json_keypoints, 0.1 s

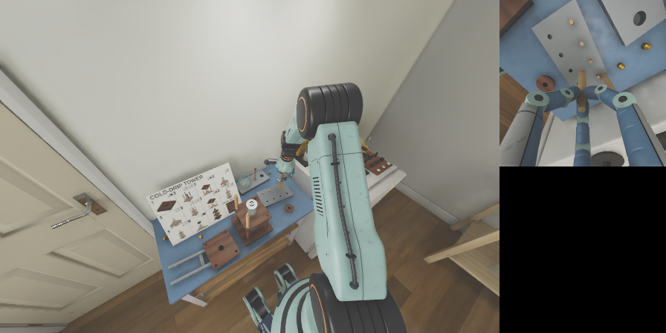R 419 -272 136, 0 0 -100, 41 -91 0, 8, tips 0 -12 145, 9 5 146, -12 7 145. Base. Camera 44 167 811, 58 -37 -73, -54 -84 0
{"arm": {"points": [419.2, -271.7, 256.2, 413.5, -259.0, 136.2, 425.3, -284.8, 136.2], "thumb": [0.0, -12.2, 145.3], "index": [9.5, 5.4, 145.6], "middle": [-11.6, 6.8, 145.3]}, "base": [0.0, 0.0, 0.000]}

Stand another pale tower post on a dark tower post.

{"arm": {"points": [401.9, -244.9, 285.7, 395.4, -231.1, 165.7, 408.5, -259.1, 165.7], "thumb": [0.0, 6.5, 134.2], "index": [-16.5, -9.4, 125.6], "middle": [12.6, -7.8, 127.3]}, "base": [-0.1, 0.2, 0.000]}
